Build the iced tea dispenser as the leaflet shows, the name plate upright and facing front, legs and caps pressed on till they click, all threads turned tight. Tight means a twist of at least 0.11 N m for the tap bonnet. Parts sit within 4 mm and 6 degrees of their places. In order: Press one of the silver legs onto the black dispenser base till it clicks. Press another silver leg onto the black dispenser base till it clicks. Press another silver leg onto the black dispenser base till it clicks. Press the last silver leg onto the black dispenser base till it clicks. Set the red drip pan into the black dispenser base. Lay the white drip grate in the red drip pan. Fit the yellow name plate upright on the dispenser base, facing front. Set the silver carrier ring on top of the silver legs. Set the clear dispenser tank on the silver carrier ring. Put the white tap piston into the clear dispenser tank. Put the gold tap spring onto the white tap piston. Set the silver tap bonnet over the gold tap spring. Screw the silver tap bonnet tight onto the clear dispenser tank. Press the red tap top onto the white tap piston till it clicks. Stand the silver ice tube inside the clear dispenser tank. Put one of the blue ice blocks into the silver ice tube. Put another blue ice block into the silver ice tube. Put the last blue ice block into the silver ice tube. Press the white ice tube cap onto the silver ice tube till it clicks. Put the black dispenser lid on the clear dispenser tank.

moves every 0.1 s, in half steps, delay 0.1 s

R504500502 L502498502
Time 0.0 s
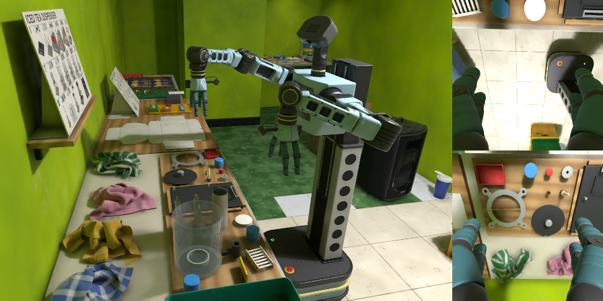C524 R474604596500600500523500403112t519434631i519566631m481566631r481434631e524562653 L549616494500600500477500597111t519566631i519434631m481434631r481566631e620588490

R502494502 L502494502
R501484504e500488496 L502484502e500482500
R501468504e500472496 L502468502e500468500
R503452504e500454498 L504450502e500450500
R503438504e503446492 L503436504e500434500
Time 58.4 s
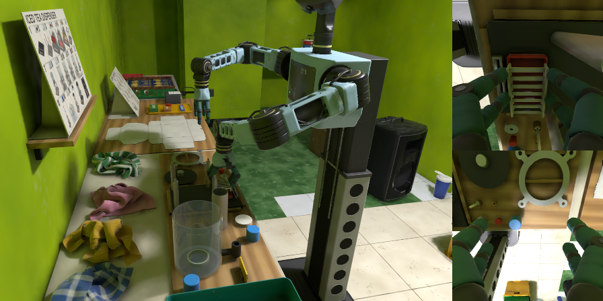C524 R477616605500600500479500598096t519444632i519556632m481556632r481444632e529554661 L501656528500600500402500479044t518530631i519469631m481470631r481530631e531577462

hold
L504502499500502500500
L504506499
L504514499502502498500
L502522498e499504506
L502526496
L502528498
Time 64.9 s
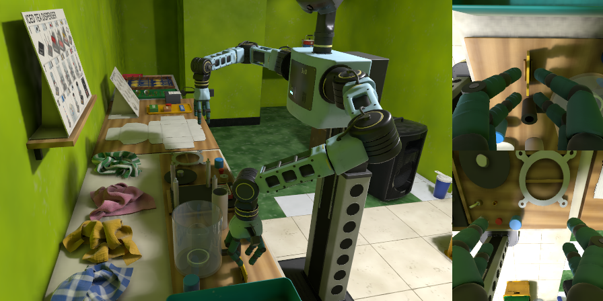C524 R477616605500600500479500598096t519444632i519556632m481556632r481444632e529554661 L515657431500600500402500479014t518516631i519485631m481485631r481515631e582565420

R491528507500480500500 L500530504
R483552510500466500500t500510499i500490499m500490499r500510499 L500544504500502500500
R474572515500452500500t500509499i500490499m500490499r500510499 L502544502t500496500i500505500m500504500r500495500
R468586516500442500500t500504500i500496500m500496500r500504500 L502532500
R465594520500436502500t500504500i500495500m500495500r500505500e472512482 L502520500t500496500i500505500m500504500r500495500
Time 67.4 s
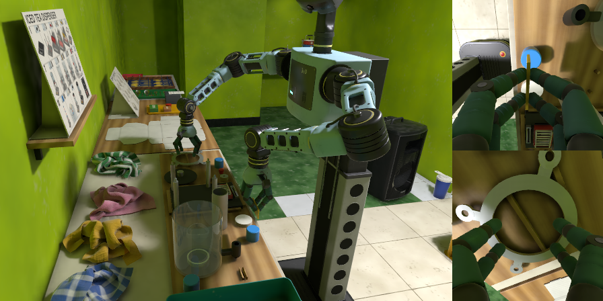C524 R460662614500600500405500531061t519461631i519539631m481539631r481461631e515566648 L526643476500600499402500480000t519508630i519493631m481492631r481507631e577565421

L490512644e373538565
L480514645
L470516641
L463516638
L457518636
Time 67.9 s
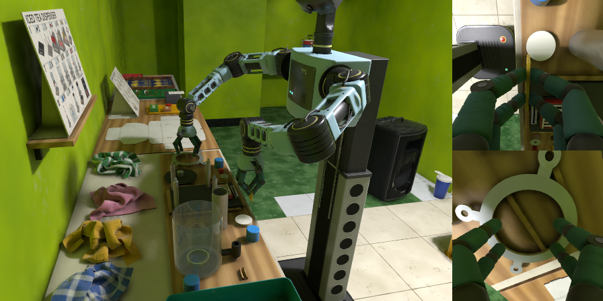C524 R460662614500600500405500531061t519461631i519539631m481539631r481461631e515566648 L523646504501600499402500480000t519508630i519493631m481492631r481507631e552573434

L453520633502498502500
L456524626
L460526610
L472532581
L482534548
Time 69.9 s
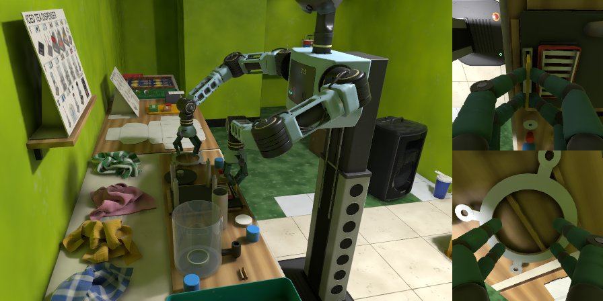C524 R460662614500600500405501531061t519461631i519539631m481539631r481461631e515566648 L512655534500600500402500479000t519508630i519493631m481492631r481507631e534583462

L504510499
L504512499
L502512498
L502512498
L502512498
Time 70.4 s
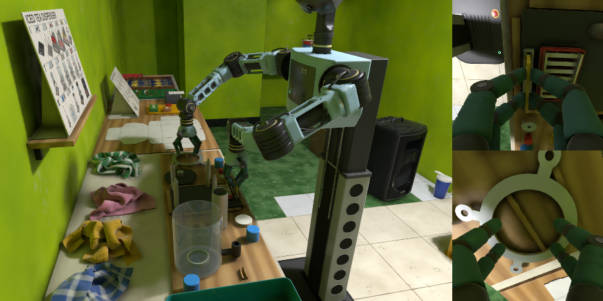C524 R460662614500600500405501531061t519461631i519539631m481539631r481461631e515566648 L512657534499600501403499476000t518508630i519493631m481492631r481507631e535584462

L502512498
L502512498
L502512498
L502512498
L502512498
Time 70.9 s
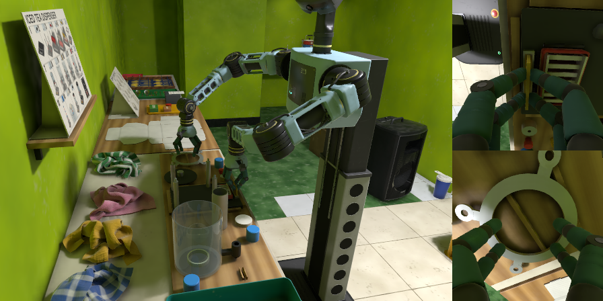C524 R460662614500600500405501531061t519461631i519539631m481539631r481461631e515566648 L512660534499600501403499477000t518508630i519493631m481492631r481507631e535585462

hold
hold
hold
R502514500 Lt500490496i501516492m501517491r501482491
R502530502 L502498500t500497498i500506497m500506497r500494497
R502542502 Lt500501500i500499500m500499500r500501500
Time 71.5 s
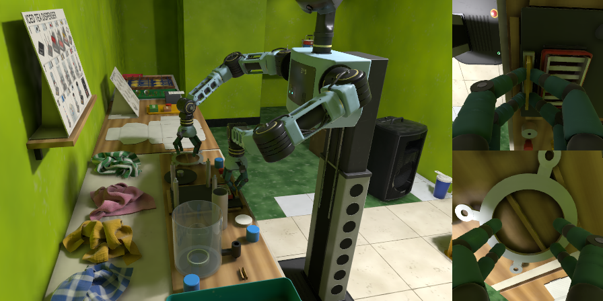C524 R460662614500600500405500531061t519461631i519539631m481539631r481461631e515566648 L512661534499600501403499477000t518508630i519493631m481492631r481507631e535586462

R502542502 L502496500t500503500i500497500m500497500r500503500e496492501
R502530498502500502500 L502482498t500504500i500496500m500496500r500504500
Rt500494500i500506500m500506500r500494500 L502466496500502500500
Rt500490500i500510500m500510500r500490500 L503448488500508500500t500501500i500496500m500497500r500504500
R504502499 L503436476500516500500t500501501r500504500
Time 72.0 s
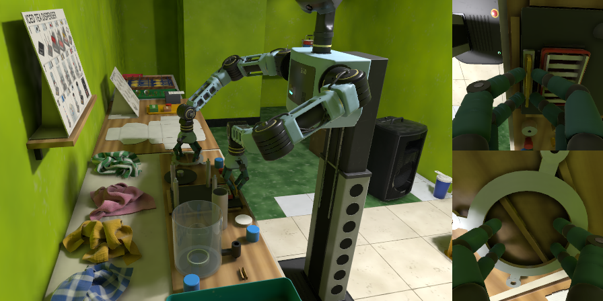C524 R459669614500600500405500531064t519460631i519540631m481540631r481460631e514569645 L512659534499600501403499477007t518512630i519489631m481488631r481511631e534584462

L504426448500530500500t501501501i500497500
Ri500505500 L504424418500544500500m500499500
R502500500t500496500i500506500m500505500r500495500 L505426392498554498500t501501500
R502498498m500506500r500494500 L507430376498560498500t500506500i500494500m500494500r500505500
R501488494t500495500i500507500m500507500 L508434368498562498500t500518500i500483500m500482500r500517500
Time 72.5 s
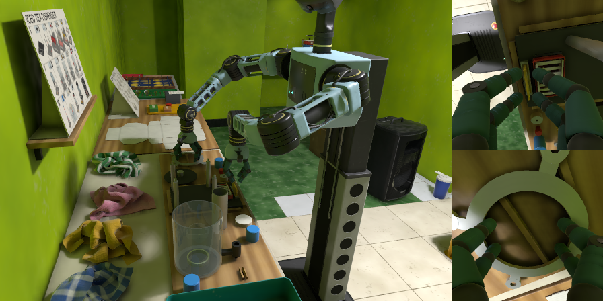C524 R460669614500600500405500531074t519454631i519544631m481545631r481455631e514569645 L513645523499600502400499497011t519514631i519486631m481486631r481515631e537576451

R499474488i500508499r500493499 L506438366498564498500t500528500i500472500m500472500r500528500
R494454467t500494500i500509499m500508499r500492499 L501442363498564500500t500526500i500473500m500473500r500527500
R491438444i500510499m500509499 L493446362498564500500
R486426420t500493499i500511498m500510498r500491499 L481450361498564500500r500509499
R482422401t500492499i500512498r500490499e465472459 L471454361498564500500
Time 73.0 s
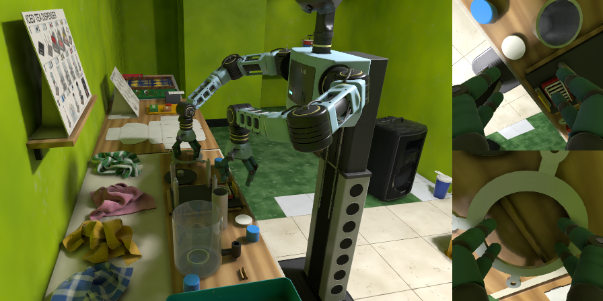C524 R459664610500600500405500531074t518454632i519544632m481545632r481455632e513567645 L513633497500600501408499539072t519545631i519457631m481457631r481543632e552565432

R479420393m500511498r500489498 L458458364498564500500
R478420386t500491498i500513498m500512498 L448462369498564500500e545472475
R482422385i500514498m500513498r500488498 L437466373498564500500
R486422383i500515498m500514498 L429470376498564500500
R494426382498500500500t500490498i500516497r500487498 L422476380498564502500
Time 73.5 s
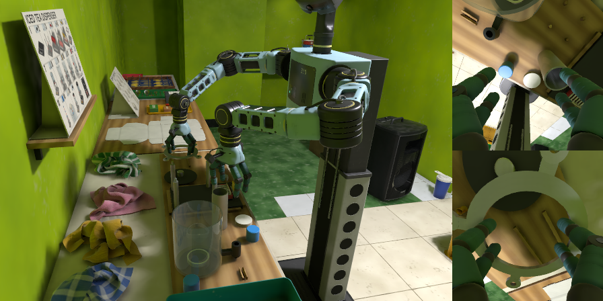C524 R454649590500600501405500531074t518454631i519544632m481545631r481455631e506562636 L504625470501600501433500575077t519547631i519453631m481453631r481547631e564559424

R501428379i500517497m500515497r500486498 L420480383500562502500
R511434378t501489498i500518496m500516497 L423488392500558502500
R521438378i500519496r500485497 L431498405498552502500
R533444377t501488498m500517497r500484497 L448510429498538502500
R543450378t501487498i500520496m500518496r500483497 L465518455498524502500
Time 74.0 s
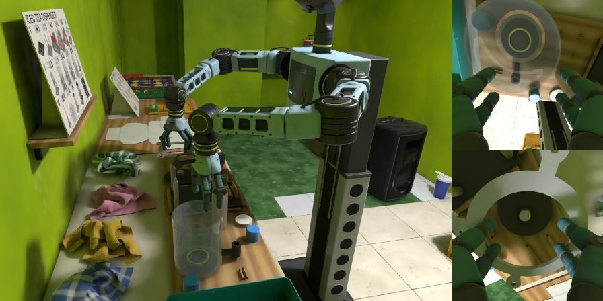C524 R454636566500600500405500531074t518454631i519544631m481545632r481455631e500558623 L488622448501600501469499595077t519547631i519453631m481453631r481547631e561558426

R555456380i500521496m500519496 L483516478
R563462383t501486498i500522496r500482497 L493510491
R569468384i500523495m500520495r500481496 L500504498498502502500
R571480386t501485497m500521495e496490417
R563498397i500524494r500480495
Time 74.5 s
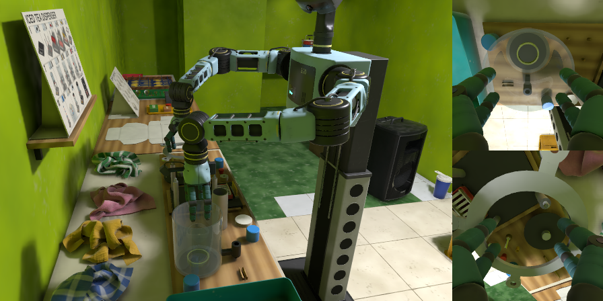C524 R464628541500600500405500531074t519454631i519544631m481545631r481455631e497555609 L484624441501600500479500598077t519547631i519453631m481453631r481547631e558559427

R555518414t501484497i500525494m500522495
R535532444i500526494m500523495r500479495
R522538470t501483497m500524495r500478496
R509528491i500527493r500477495
Rt501482496i500528493m500525494
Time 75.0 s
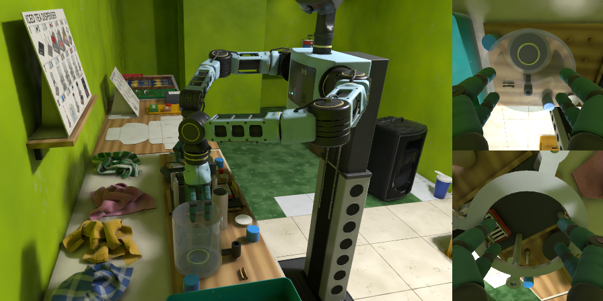C524 R473631525500600500405500531074t519454631i519544631m481545631r481455631e497557596 L484625441500600500479500598077t519547631i519453631m481453631r481547631e559559427

R504504502i500529493m500526494r500476495
Rt501481496i500530492r500475494 L502498502
Rm500527494
Rt501480496i500531491m500528493r500474494
Ri500532491r500473494
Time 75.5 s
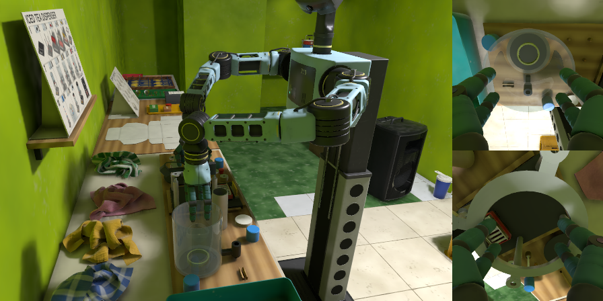C524 R474634525500600500405500531074t518454631i519544631m481545631r481455631e498558595 L484625441500600500479500598077t519547631i519453631m481453631r481547631e559559427

Rt501479496i500533491m500529493
Rt501479495i500533490m500530492r500472493 L503498504
Rt501478495i500534490r500471493 L503496506
Ri500535489m500531491r500471492
Rt501477494i500536489m500532491r500470492 L501496506
Rr500469491
Rt501476494i500537488m500533491 L501498504
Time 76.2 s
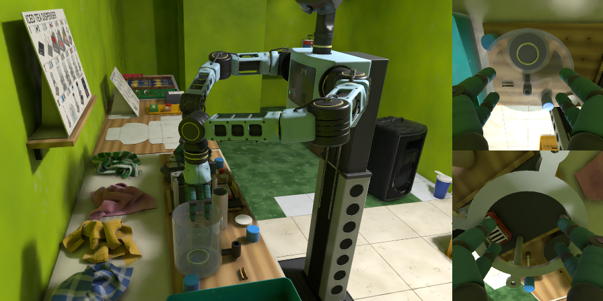C524 R474634525500600500405500531074t518454631i519545631m481545631r481455632e498558595 L484624442500600500479500598077t519547631i519453631m481453631r481547631e558559427

Ri500538488m500534490r500468491
Rt501475494
R502498502i500539487m500535489r500467490
R501502504t501474493i500540486r500466489
R500506504t501473493m500536489r500465489
R499508506500500498500i500541486m500537489
R499510506i500542485m500537488r500464489
